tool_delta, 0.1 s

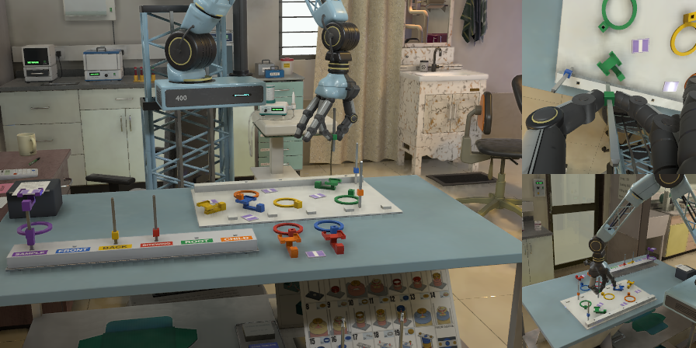R 210 352 1695, -5 100 -2, -92 -5 -39, 7, tips 0 -17 175, 30 105 172, 0 14 177, -30 101 173. Base. Camera 524, 0 27 96, 100 1 0

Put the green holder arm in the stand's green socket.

R531556498499500503493t500520491i500503498m500469484r500494502 B500500500
